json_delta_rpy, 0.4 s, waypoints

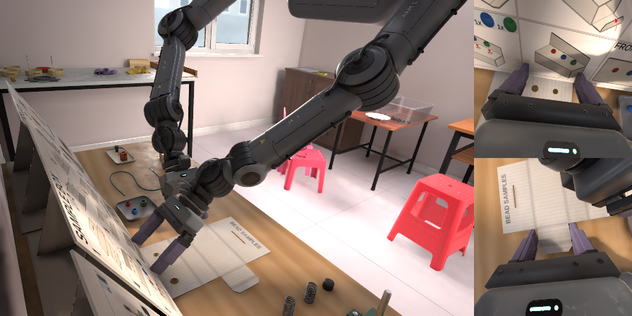R 438 -88 821, 12 60 -79, 98 -18 2, 64. L 588 -45 829, 75 -13 -65, -17 -98 0, 90. Base. Camera 861 403 1285, -70 -59 -41, -68 73 9

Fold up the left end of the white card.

{"right": {"position": {"x": -8.8, "y": 1.3, "z": -1.5}, "rotation": {"roll": 0.0, "pitch": 0.8, "yaw": 0.4}, "grip": 0.61}, "left": {"position": {"x": 1.7, "y": 0.8, "z": -0.9}, "rotation": {"roll": 0.0, "pitch": 0.1, "yaw": 0.1}}}
